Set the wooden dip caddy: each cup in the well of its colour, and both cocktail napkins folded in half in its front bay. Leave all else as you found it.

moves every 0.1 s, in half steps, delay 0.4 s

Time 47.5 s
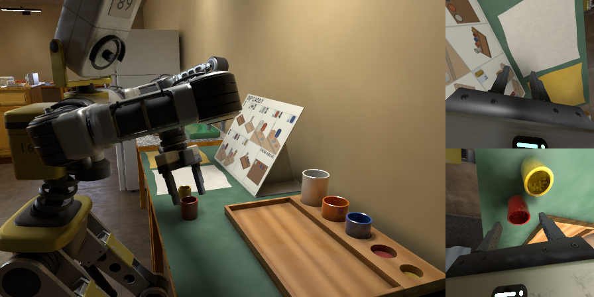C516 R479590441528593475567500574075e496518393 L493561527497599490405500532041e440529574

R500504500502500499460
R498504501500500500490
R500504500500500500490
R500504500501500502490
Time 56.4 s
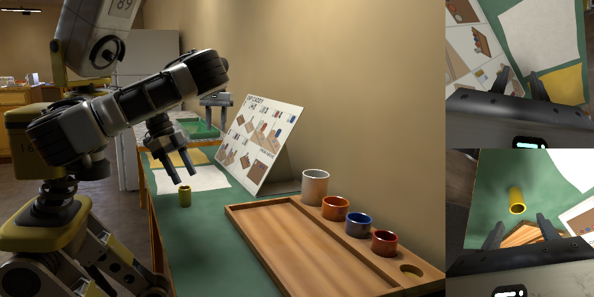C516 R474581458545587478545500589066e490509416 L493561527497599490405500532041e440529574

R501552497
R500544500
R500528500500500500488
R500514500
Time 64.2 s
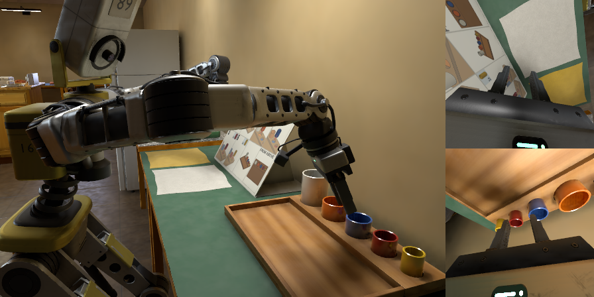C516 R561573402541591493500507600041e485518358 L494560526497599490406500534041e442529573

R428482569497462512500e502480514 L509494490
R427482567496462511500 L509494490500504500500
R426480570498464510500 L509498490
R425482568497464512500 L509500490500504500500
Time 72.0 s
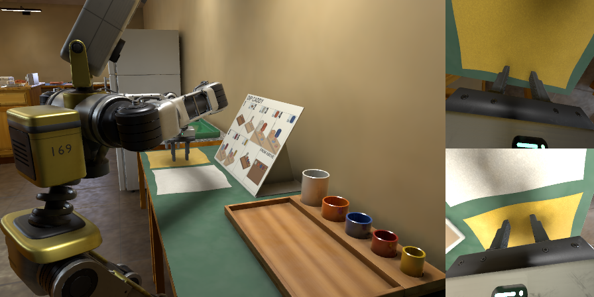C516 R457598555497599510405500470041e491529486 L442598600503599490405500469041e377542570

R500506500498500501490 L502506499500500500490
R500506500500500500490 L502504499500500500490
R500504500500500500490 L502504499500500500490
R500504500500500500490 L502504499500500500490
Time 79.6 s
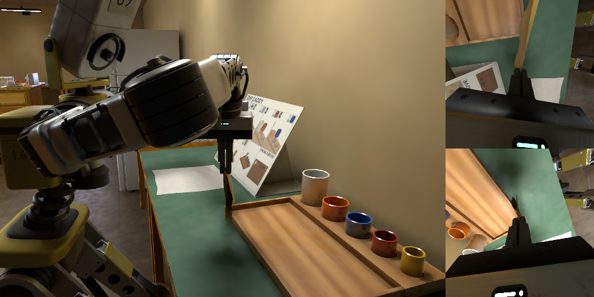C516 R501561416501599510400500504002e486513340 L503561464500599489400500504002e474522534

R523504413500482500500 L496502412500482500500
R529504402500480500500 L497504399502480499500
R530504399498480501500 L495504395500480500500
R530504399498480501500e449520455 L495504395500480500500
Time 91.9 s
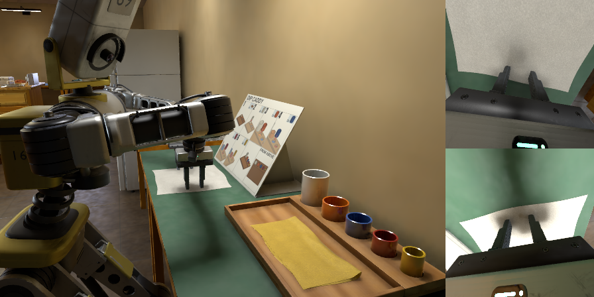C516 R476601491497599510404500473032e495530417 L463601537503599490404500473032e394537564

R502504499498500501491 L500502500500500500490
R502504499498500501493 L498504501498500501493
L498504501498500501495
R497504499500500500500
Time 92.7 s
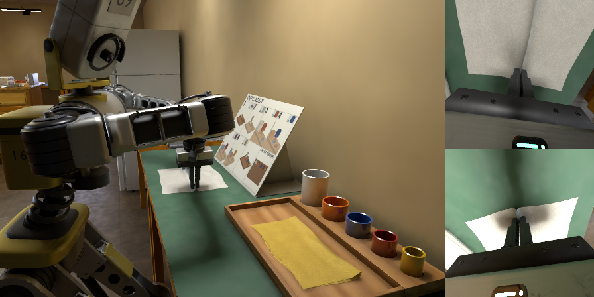C516 R476601491497599510404500473005e495530417 L463601537503599490404500473002e393537564

R500488500 L500488500
R499470498500500500495 L500470500
R499444498 L500442500e494506496
R500424500 L498424501e497508499
R500416500 L500416500e505506502
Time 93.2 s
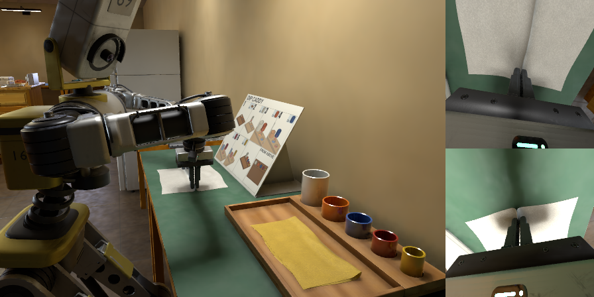C516 R476601491497599510404500473004e495530417 L463601537503599490404500473002e394537564

R502416499 L500416500
R502416495 L502416495
R503418488e494458487 L503418488
R511430465e504462465 L510430463
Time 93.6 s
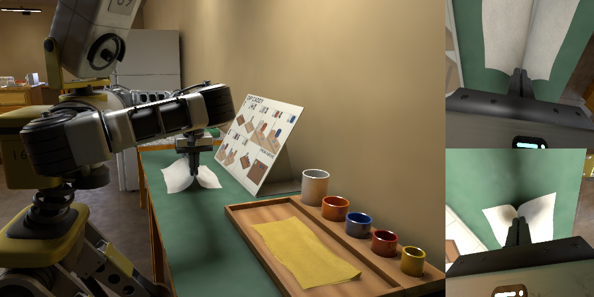C516 R476587491497599511404500473002e494525416 L463587537503599490404500473002e393538564

R519444439e515470441 L518446437
R526468416498498501500e523484420 L526468416
R529488404e524494406 L528488405500498500500
R530498399 L530496399
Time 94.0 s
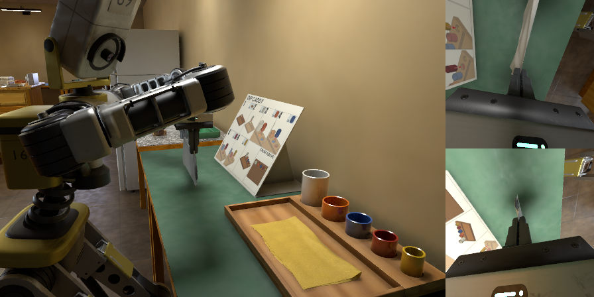C516 R477569489497599511404500473002e493516414 L464569535503599490404500473002e397537565

R530498399 L529498397
R530498399 L529500397
R530500399500498500500 L529500397498498501500
R531500398e491510397 L529498397e607464455
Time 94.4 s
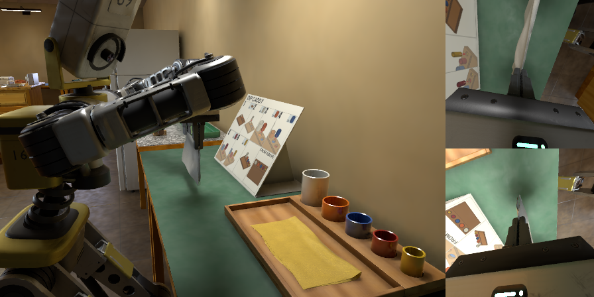C516 R482563471497599510404500472002e498512397 L469563516503599490404500472002e414533567

R531498398e481508399 L529498397
R530498399e475514404 L529498397
R530498401498498501500e469518406 L531500398
R530498401 L531500398500498500500
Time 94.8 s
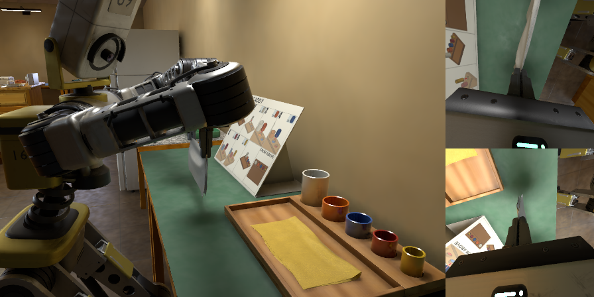C516 R489563449497599511404500472002e500514374 L475563494503599490404500472002e438526562

R530498399 L529498397
R531498398 L529498397
R531498398497498499500 L531498398497498499500
R530498399 L531500398
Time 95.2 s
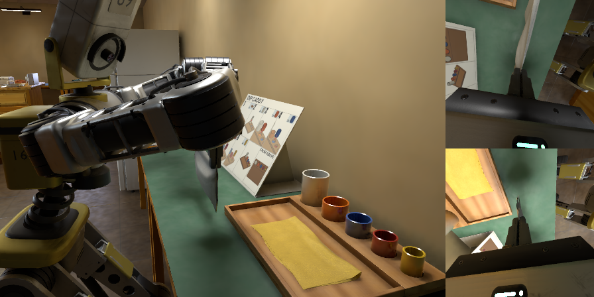C516 R496562427497599511404500471002e494517352 L482562472503600490404500471002e460519549

R530498399e443516440 L531500398
R530498399e442512447 L531498398
R530500401 L531500398499498498500
R530502406 L529504404
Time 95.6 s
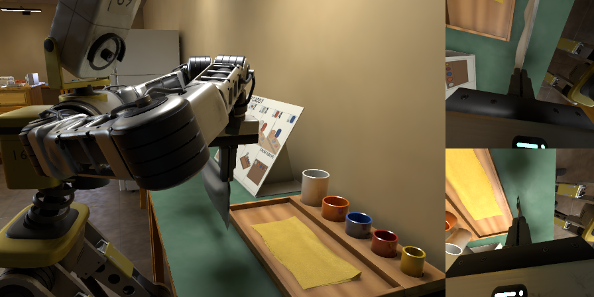C516 R502562404497599510405500470002e484523334 L488562450502600490405499470002e475515529

R527508413500498500500 L527510413
R517520444 L519522444
R506528475 L511528475
R502518495497500499500 L506520495
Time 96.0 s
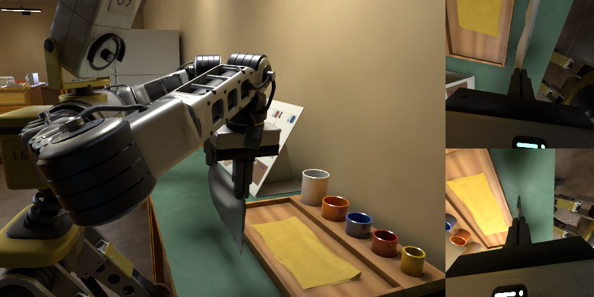C516 R509562383497599510405500470002e471527322 L494561428503600490405499469002e483513507

R500506500
hold
hold
hold
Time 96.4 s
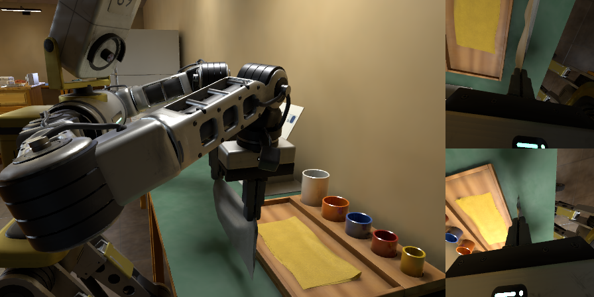C516 R512566372496599510405500469002e465530317 L497566417503599490405500469002e485515494

hold
R510512502 L510512502
R520526506 L521526508
R536536512 L537534514
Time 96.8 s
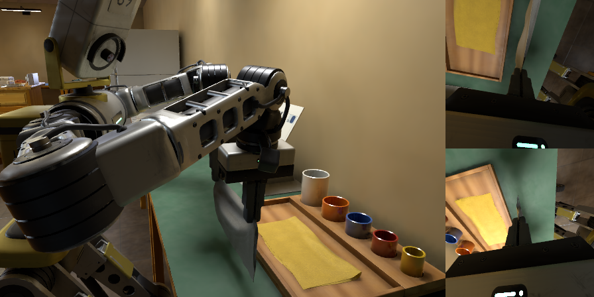C516 R512566372497599510405500469002e465530317 L497566417503599490405500469002e485515494

R551536517 L551536517
R567530523e547500532 L566532521
R577524525e553494540 L575526526
R574526524 L575526526
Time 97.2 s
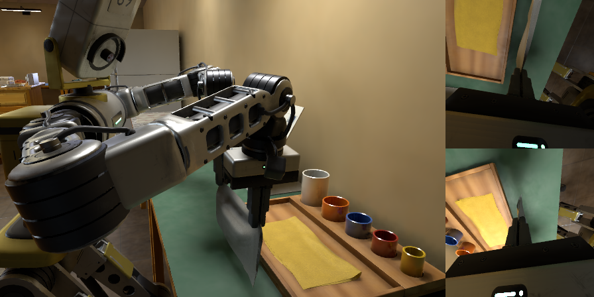C516 R515570373496599510405500469002e466531318 L500570418503599490405500469002e486517495

R567530523 L569528522
R559534520 L559534520
R554536518 L552538518
R549540516 L549540516
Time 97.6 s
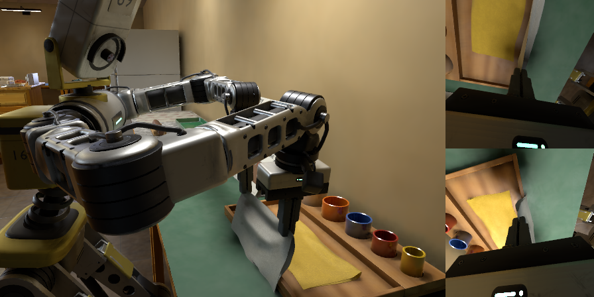C516 R530576378496599510405499469002e476531325 L515576423503599490405500469002e487522496

R546544515 L546542515
R546544515 L546544515
R543542514 L543544514
R536536512 L536536512
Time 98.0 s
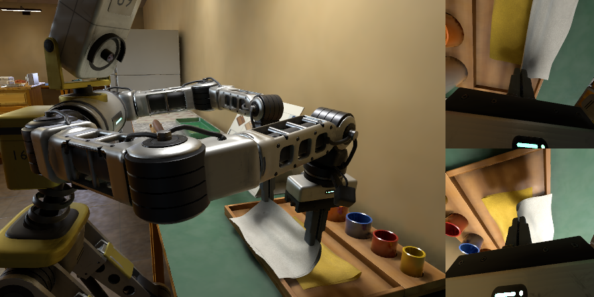C516 R542584382496599510405500469002e485533334 L528584427503599490405500469002e488527495

R527528508 L528526509
R515514504 L515514504
R504504500502500499518 L504504500500500500517
hold
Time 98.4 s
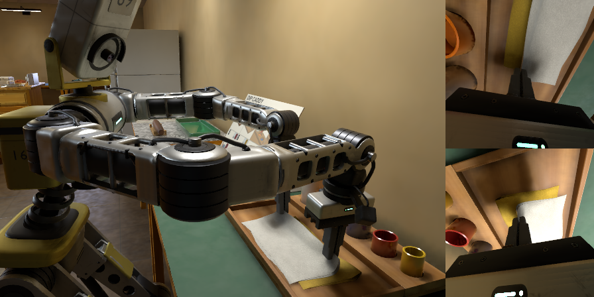C516 R552593386496599510405499469002e492537342 L537594431503599490405500469002e488534491

R500500500500500500500
hold
hold
hold
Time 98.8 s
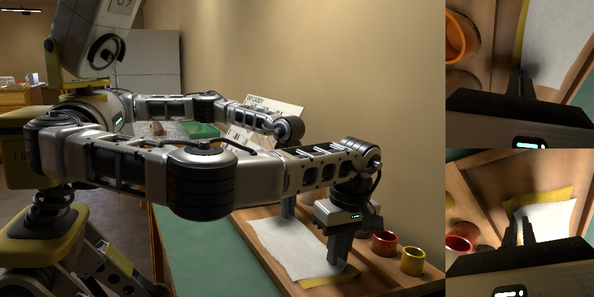C516 R555596386497599510405500469020e494539345 L540596431503599490405500469019e488536489

R498484501 L500486500
R498466501e498480496 L498468501
R495440498e495468494 L493440499
R487422495500500500540e493462490 L488420497500498500540
R474412490 L474412492e494448511
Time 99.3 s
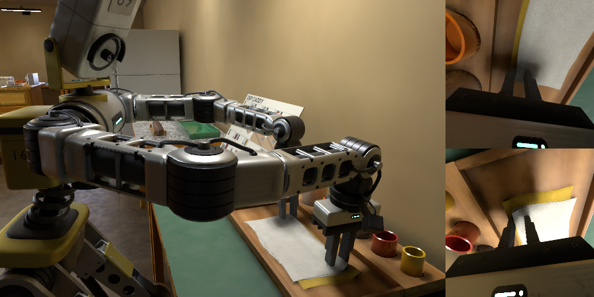C516 R555596386497599510405500469020e494539345 L540596431503599490405500469019e488536489

R459414486 L457414486500500500500
R444420481 L444420481
R434430479 L436430478
R434434479 L434434479
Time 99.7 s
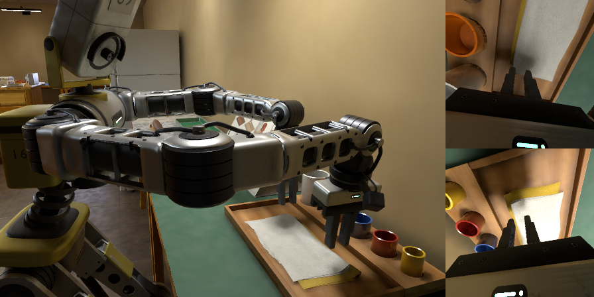C516 R553584386497599510405500469033e493533344 L539584431503599490405500469020e488530490

R438438479 L436440480
R453454484 L453456484
R472472491 L472472491
R488488497 L487486495
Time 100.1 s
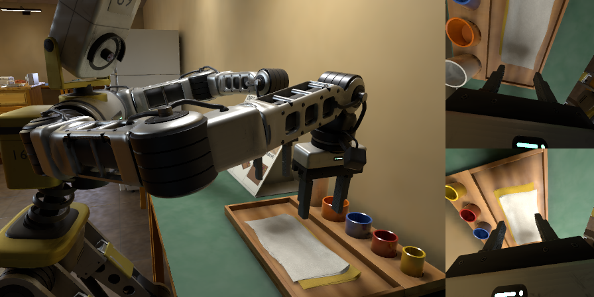C516 R542567382497599510405501469060e486526335 L527567427504599490405500469059e486519493

hold
hold
hold
hold
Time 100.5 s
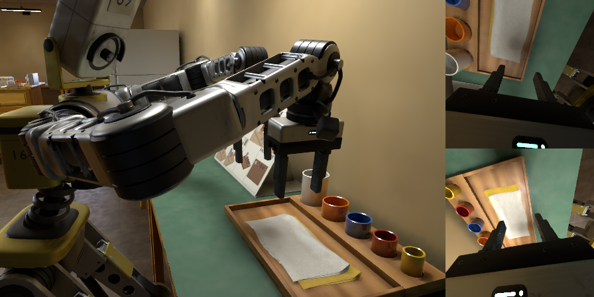C516 R532557379497599510405501469060e480524329 L517557424503599490405500469059e484512494

hold
hold
hold
hold
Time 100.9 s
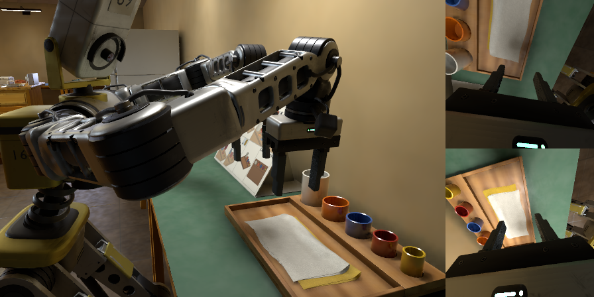C516 R531556378497599510405500469060e480524329 L516556424503599490405500469059e484512494

hold
hold
hold
hold
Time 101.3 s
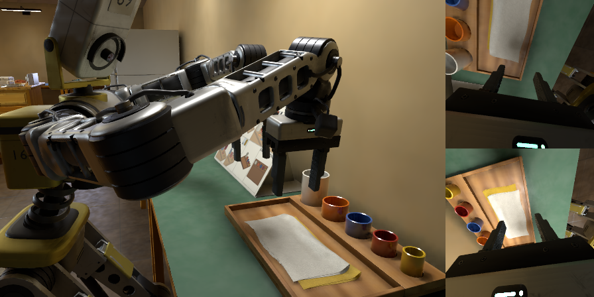C516 R531556379497599510405500469060e480524329 L516556424503599490405500469059e484512494

done
